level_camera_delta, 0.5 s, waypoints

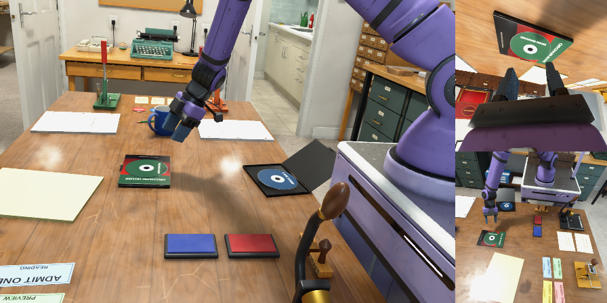R -116 372 1001, -45 89 -10, 54 19 -82, 50. Camera 499, 4 38 92, 100 -10 0

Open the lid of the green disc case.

R354558470483552483500
